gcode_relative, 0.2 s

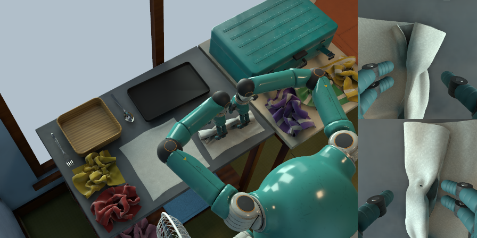R 502 -80 819, 3 1 -100, -100 1 -3, 63, tips 0 -41 146, 12 39 147, -12 39 147. L 506 35 820, 4 0 -100, 100 -2 4, 63, tips 0 40 146, 12 -39 147, -12 -40 147. Base. Camera -211 707 2466, 43 -29 -85, -53 -85 2

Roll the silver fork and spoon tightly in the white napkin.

T1 G91 G1 X-7.3 Y0.4 Z2.7 A-0.4 B1.1 C0.0 S62.1
T2 G91 G1 X-7.3 Y-0.2 Z2.6 A0.0 B0.9 C0.0 S62.8
